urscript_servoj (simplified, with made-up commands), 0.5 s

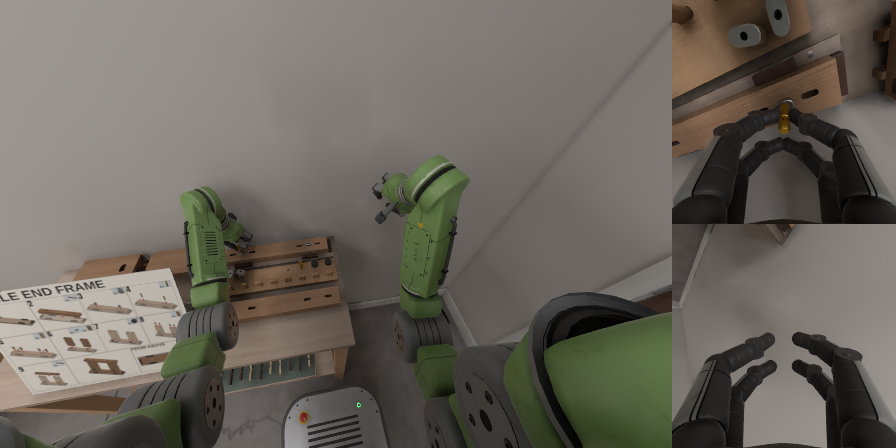R joints 5 -9 61 105 121 147 78, 539 -237 1176, 70 -6 -71, 58 63 52, 18, tips 18 -17 146, 18 17 146, -18 17 147, -18 -17 147. L joints 7 25 21 70 137 133 12, 634 235 938, 19 -9 -98, 42 91 0, 5, tips 19 11 145, 18 -10 146, -18 -5 143, -18 5 143. Torso joints 742. Base. Camera 111 -14 1586, 65 -11 -75, -17 -98 0
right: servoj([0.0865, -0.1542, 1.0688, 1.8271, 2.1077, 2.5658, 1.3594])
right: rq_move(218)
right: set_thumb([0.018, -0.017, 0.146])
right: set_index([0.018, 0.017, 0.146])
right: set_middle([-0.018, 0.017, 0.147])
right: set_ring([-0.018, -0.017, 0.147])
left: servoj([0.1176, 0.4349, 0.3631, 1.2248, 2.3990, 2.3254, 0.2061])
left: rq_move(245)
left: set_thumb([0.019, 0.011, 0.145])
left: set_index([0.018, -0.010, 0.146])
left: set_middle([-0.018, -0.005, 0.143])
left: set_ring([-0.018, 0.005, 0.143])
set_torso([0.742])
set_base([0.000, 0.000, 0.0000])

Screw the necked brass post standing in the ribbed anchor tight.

right: servoj([0.0858, -0.1531, 1.0734, 1.8225, 2.1042, 2.5689, 1.3569])
right: set_thumb([0.018, -0.017, 0.147])
right: set_index([0.018, 0.017, 0.147])
left: servoj([0.1490, 0.5253, 0.4306, 0.9628, 2.3653, 2.5184, -1.0738])
left: rq_move(255)
left: set_thumb([0.019, -0.011, 0.134])
left: set_index([0.018, 0.022, 0.126])
left: set_middle([-0.018, 0.020, 0.127])
left: set_ring([-0.018, -0.020, 0.127])
set_torso([0.741])
set_base([0.000, 0.000, 0.0002])
